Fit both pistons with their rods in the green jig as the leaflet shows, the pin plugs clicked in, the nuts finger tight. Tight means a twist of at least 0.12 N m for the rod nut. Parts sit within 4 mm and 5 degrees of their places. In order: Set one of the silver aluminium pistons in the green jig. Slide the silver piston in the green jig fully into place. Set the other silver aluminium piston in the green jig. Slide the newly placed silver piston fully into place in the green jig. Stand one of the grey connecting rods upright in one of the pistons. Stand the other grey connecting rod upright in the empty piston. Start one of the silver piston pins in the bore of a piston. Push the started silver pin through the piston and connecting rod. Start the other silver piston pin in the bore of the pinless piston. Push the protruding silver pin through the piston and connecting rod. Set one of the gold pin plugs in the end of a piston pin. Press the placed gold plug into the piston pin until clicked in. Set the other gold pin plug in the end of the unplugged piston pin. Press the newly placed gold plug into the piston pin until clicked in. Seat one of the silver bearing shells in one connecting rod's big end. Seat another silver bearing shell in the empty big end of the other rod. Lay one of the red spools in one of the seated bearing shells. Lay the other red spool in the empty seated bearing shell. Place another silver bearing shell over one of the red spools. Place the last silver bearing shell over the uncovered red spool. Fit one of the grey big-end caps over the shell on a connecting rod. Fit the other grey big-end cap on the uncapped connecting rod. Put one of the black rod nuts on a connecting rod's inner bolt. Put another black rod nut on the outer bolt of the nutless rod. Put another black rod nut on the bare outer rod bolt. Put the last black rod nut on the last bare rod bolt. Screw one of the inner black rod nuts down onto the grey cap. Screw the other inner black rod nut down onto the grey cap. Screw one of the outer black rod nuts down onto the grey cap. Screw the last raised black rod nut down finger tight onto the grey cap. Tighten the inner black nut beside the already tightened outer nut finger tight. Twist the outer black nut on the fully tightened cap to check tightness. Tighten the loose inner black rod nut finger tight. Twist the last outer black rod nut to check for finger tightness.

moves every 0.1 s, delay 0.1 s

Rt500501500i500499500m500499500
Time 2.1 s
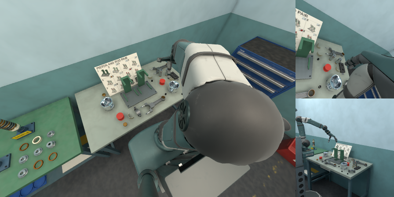C557 R534607375499600500513500599096t515488623i521606624m504606625e524529262 E474557

R495502500499498500500t500512501i500488501m500488500
R487506500498496500500t500511501i500487501
R474512500497491500500t500514501i500487501m500488500
R459518499495486499500t500513500i500488500m500488500
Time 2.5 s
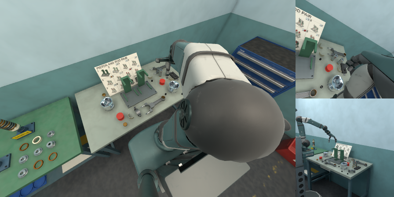C557 R529610375500600498508502600079t515500624i521592626m504594625e525529264 E474557

R446523499493482499500t500512500i500489500m500488500
R436527499492480499500t500512500i500490500m500488500
R430529499492478498500t500501500i500501500m500499500
R428530498492477498500t501513499i500492499m500496499
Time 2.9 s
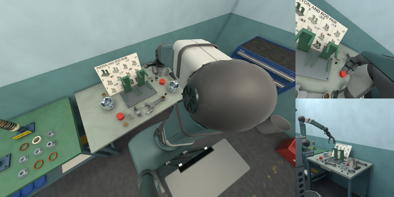C557 R507620374505599487480513597054t515513625i521581626m504582625e527528274 E474557

R427530498493478497500t500503500i500495500m500495500
R426531497493479497500t500503500i500495500m500495500
R425531497493480497500t500501500i500498500m500499500
R425531496493480496500t501518497i500488498m500495499
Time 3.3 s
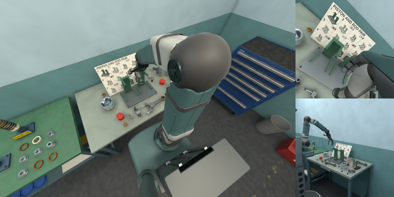C557 R479632374515597480454525585045t515517624i521576626m504578625e520529293 E474557

R426531495493481496500t500501500i500499500m500499500
R427531495493482495500t499496500i500503500m500499500
R427531496494484495500
R427531496494484495500
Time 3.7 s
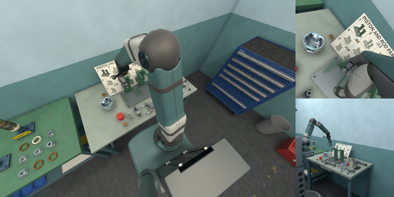C557 R451645373528593476436537568042t515519624i521575625m504576625e503537310 E474557

R428532495495485495500
R429534495495486494500
R432537496494487494500
R434540496494488493500
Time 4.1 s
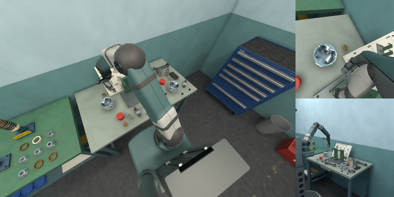C557 R424658371541588475428548550044t515517624i521576625m504577625e481554321 E474557

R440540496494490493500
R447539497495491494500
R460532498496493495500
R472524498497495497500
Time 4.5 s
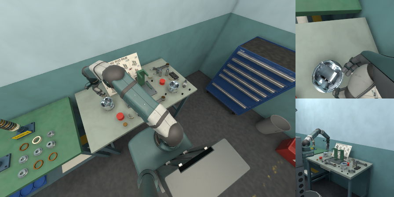C557 R403673370553581474428559536044t515517624i521576625m504577625e464580326 E474557

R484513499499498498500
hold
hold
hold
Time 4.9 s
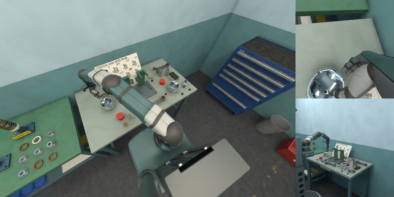C557 R399676369555580474428560534044t515517624i521576625m504577625e460587327 E474557

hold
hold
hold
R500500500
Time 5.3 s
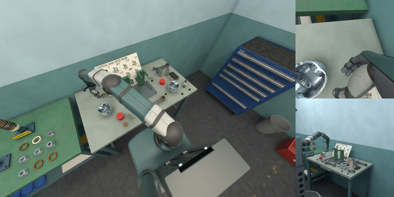C557 R399676370555580474428560534044t515517624i521576625m504577625e460587327 E474557

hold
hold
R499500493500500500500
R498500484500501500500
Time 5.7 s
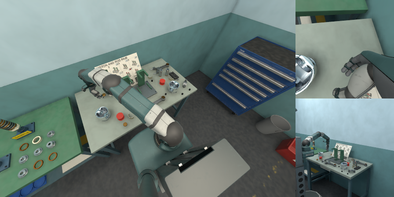C557 R399676369555580474428560534044t515517624i521576625m504577625e460587327 E474557

R496500471500502500500
R495501461500503500500
R495501463500503500500
R496500471
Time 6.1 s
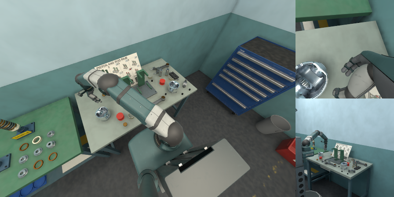C557 R397677355554580472429560537044t515517624i521576625m504577625e459579320 E474557

R498500484
hold
hold
hold
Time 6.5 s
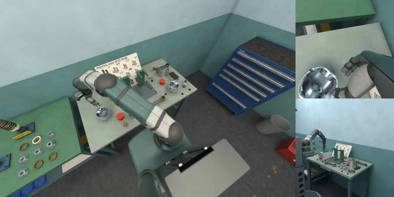C557 R396677351553580472429560537044t515517624i521576625m504577625e459578318 E474557

hold
R499499493
R498498485
R497498481
R498500482
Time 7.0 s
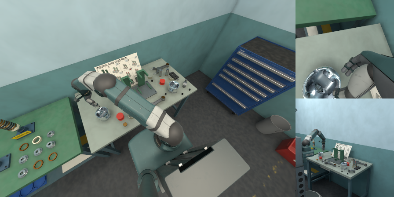C557 R395676346553580472429560537044t515517624i521576625m504577625e459576316 E474557

R499500489
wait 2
R500500500
R500501500
R500508500
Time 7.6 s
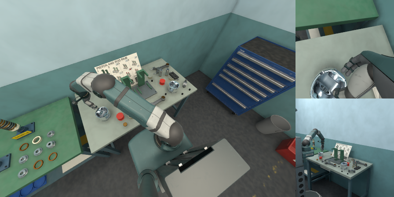C557 R395676343553580472429560537044t515517624i521576625m504577625e458575314 E474557

R500517500
R500524500
R500526499
R501524499
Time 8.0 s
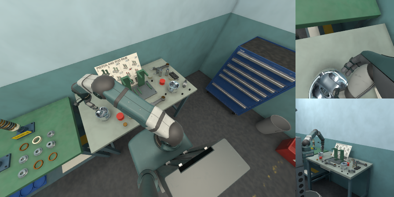C557 R395684343554580472429560537044t515517624i521576625m504577625e456580315 E474557

R503520499
R506511498
R508504496
R506500497
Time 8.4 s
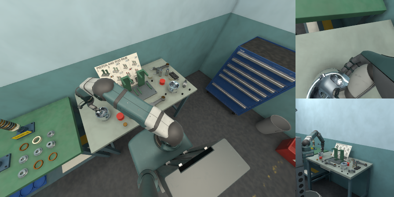C557 R397690343554580472429560537044t515517624i521576625m504577625e456581316 E474557

hold
hold
Rt500505500i500496500m500496500
hold
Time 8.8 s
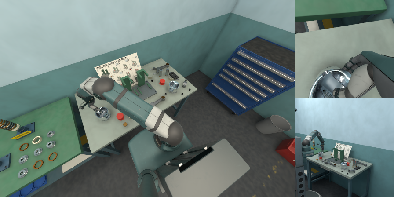C557 R398690342553580472429560537044t515518624i521576625m504576625e456580316 E474557

Ri500496500m500496500
Rt500504500i500496500m500496500
Ri500496500m500496500
Rt500503500i500496500m500496500
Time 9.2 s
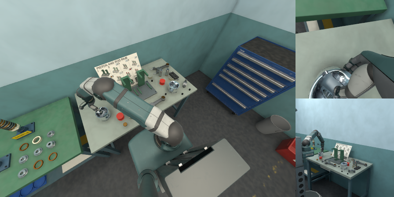C557 R398690342553580472429560537032t515524624i521570625m504570625e456580316 E474557

Rt500503500i500496500m500496500
Rt500503500i500496500m500496500
Rt500503500i500496500m500496500
Rt500504500i500496500m500496500
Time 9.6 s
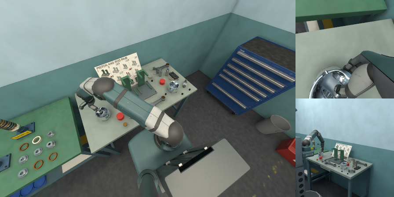C557 R398690342553580472429560537024t515527624i521565625m504566625e456580316 E474557

Ri500496500m500496500
Rt500504500i500496500m500496500
Rt500504500i500496500m500496500
Rt500504500i500496500m500496500
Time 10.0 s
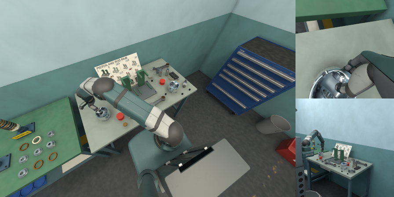C557 R398690342553580472429560537015t515530624i521561625m504561625e456580316 E474557

Rt500499500i500495500m500496500
Ri500501500m500496500
Rm500495500
Rm500495500
Rm500495500
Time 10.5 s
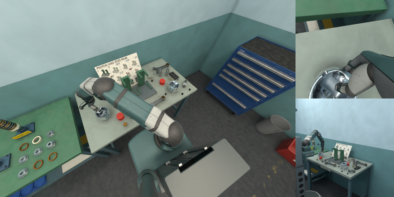C557 R398690342554580472429560537013t515529624i521561626m504555625e456580316 E474557

Rt500506499i500495499m500499499
Rt502519494i499487496m500496497
Rt503529488i499481492m500493495
Rt504530487i499481492m500492496
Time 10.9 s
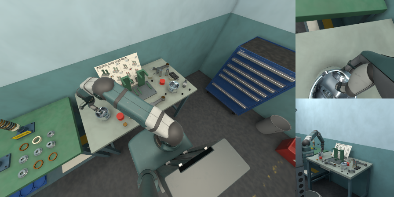C557 R398691342554580472429560537007t515533624i521558625m504552624e456580316 E474557

hold
Rt503528488
R500498500m501494497
hold
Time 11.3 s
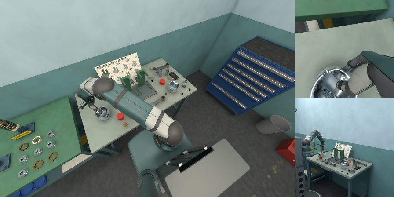C557 R398691342554579472430561537002t515535623i522556624m504549623e456580316 E474557

R501498500
R505495498
R510490496
R515486493t504523490i498484493
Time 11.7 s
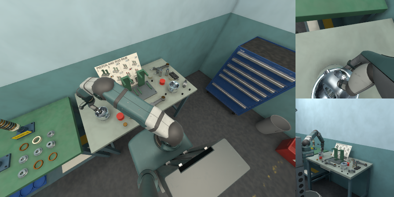C557 R399689341554579472430561537000t515539622i522555623m504548623e457578315 E474557

R518483492
R520482491t504521491i498486495m501493497
R520480490m501491496
R513470490500498501500i497485493m500490495
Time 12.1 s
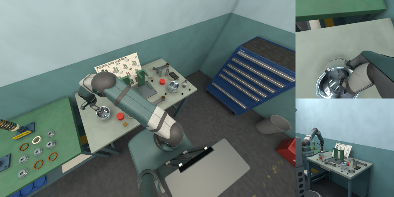C557 R407684338554580472429560537000t515545621i523552623m505549624e463567312 E474557

R505461488500493500500t503520490i496483492m499491496
R499461477500480500500
R495467463500467500500m500491496
R494472450500456500500t503520490i495482492
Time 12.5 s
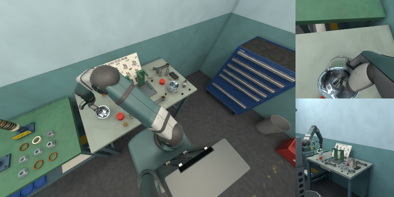C557 R409671331557580483423560523000t516546621i524551624m505548624e467558305 E474557

R494474444500451500500t503521490
R496476442500449500500
R497477443500449500500t504522489i496482491m500490494
R498477445500450500500
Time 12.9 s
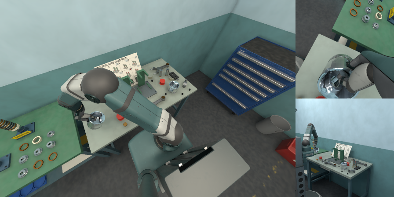C557 R407661310555580523426560469000t515545621i523552625m505548625e469551291 E474557

R499478448500453500500
R499481456500459500500t505523488i497480490m502490495
R500484464500467500500
R500488475500476500500
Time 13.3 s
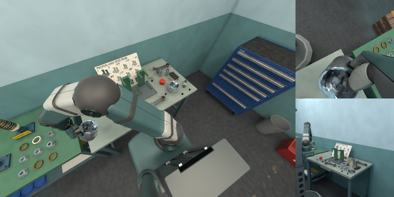C557 R405654292531580552459560432000t515546621i522552625m504547625e473546281 E474557

R500491483500485500500
R500494492500493500500m499490494
hold
R500497500500500500500t503522489m500490494
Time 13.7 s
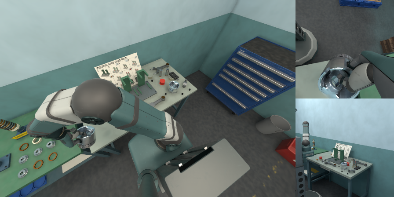C557 R405652286520580557473560425000t515546621i523552625m504547625e474545279 E474557

R500498500i497480490
Rt504523488
B500500496
B499500490
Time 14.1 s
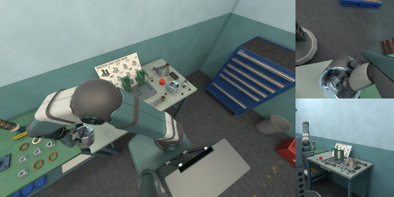C557 R405652286521580557473560425000t514546621i521552625m503546624e474546279 E474557

B498500482
B498500474
R501497500i499479490 B497500467
B497500460
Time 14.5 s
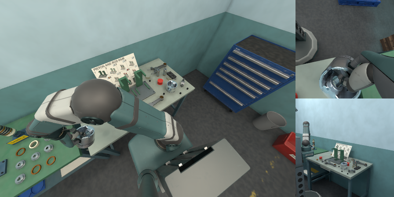C557 R405652286521580557473560425000t514546621i520552625m503546624e474546280 E474557

Rm502491495 B496500453
R501497500 B495500446
B494500440
B494500435
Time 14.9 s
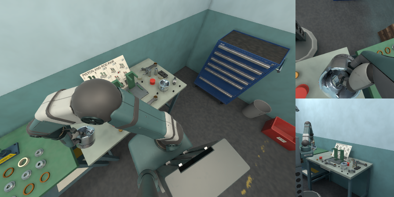C557 R405652286521580557473560425000t515546621i521553625m506547625e474546280 E474557

B494500430
Rm499490494 B494500426
R501497500 B493501421
B493501418
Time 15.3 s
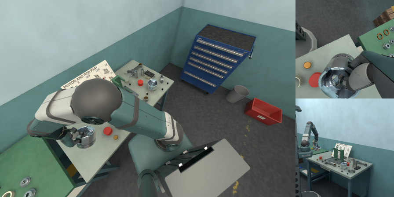C557 R405652286521580557473560425000t515546621i521553625m506547625e474546279 E474557

B493501415
B493501413
B492501411
B492501411
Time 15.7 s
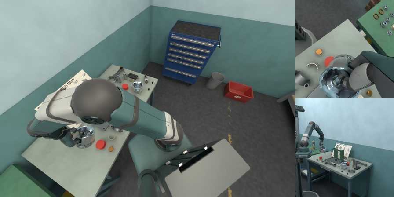C557 R405652286521580557473560425000t514547621i520553625m503546624e475546281 E474557

B492501410
B492501411
B492501412
Ri499478489 B492501414
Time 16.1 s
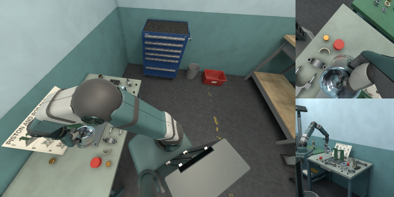C557 R405652286521580557473560425000t514547621i520553625m503546624e475546281 E474557

B493501416
Rm502490494 B493501419
B494501423
B494501427
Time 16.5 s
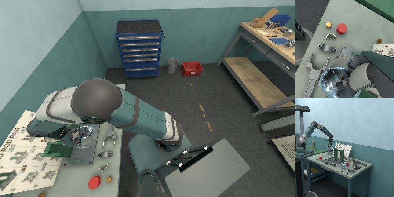C557 R405652286521580557473560425000t514547621i520553625m504546625e474546280 E474557

B494501432
B494501437
B495501444
B496500450
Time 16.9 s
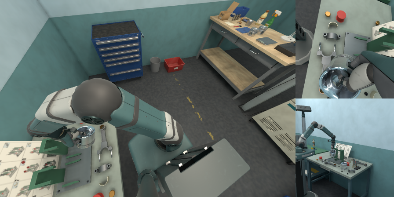C557 R405652286521580557473560425000t514547621i520553625m504546625e474546280 E474557

R500497499 B497500456
B497500462
R500497498 B497500469
B498500477
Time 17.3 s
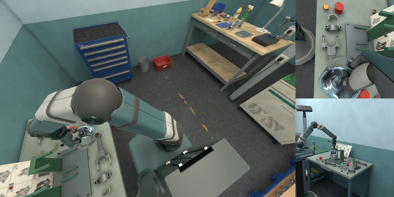C557 R405652286521580557473560425000t514547621i520553625m504546625e474546279 E474557

B499500485
B500500492
R501497499 B503500497
B511500500
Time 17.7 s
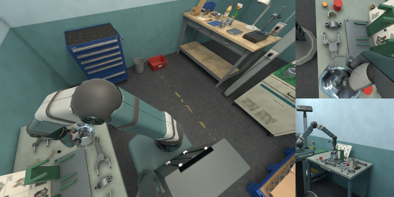C557 R405652286521580557473560425000t514547621i520553625m504546625e474546279 E474557

B521500500
R499498501 B532500500
B541500499
B550500498
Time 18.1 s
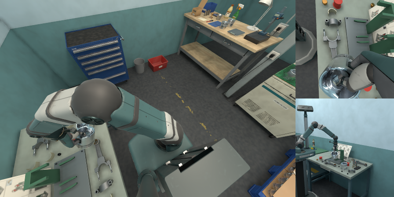C557 R405652286521580557473560425000t514547621i520553625m504546625e473546281 E474557

B557500498
B563500499
B568500500
B571500500
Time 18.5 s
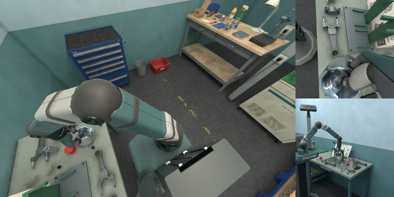C557 R405652286521580557473560425000t514547621i520553625m504546625e472546282 E474557

B573500500
B573500500
B571500500
B568500500
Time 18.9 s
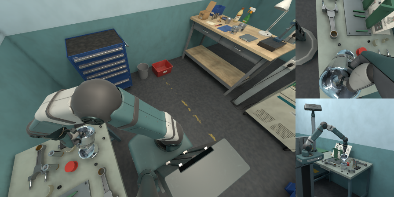C557 R405652286521580557473560425000t514547621i520553625m504546625e472546282 E474557

B563500500
B558500500
B551500500
B542500500
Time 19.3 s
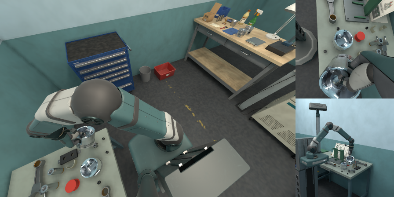C557 R405652286521580556473560425000t514547621i520553625m504546625e473546281 E474557

B533500500
B523500500
B513500501
B504500504
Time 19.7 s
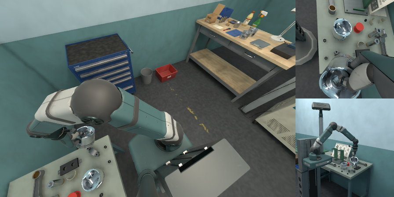C557 R405652286521580556473560425000t514547621i520553625m504546625e474546279 E474557

B500500512
B499500525
B499500539
R500497498 B500500551
